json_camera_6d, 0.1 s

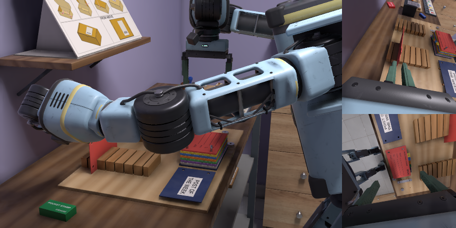R 100 -90 1143, 0 95 31, -95 -9 30, 110. L -229 63 1044, 25 38 89, 95 10 -31, 15. Base. Camera 1357, 0 -95 -31
{"right": {"position": [0.100, -0.090, 1.143], "rotation": [-0.317, 0.291, -0.903, -0.948, -0.094, 0.303], "gripper": 0.110}, "left": {"position": [-0.229, 0.063, 1.044], "rotation": [0.206, -0.918, 0.339, 0.945, 0.096, -0.313], "gripper": 0.015}, "base": [0.000, 0.000, 0.000]}

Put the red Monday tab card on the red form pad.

{"right": {"position": [0.101, -0.090, 1.143], "rotation": [-0.317, 0.291, -0.903, -0.948, -0.094, 0.303], "gripper": 0.110}, "left": {"position": [-0.227, 0.064, 1.048], "rotation": [0.206, -0.918, 0.339, 0.945, 0.096, -0.312], "gripper": 0.015}, "base": [0.000, 0.000, 0.000]}
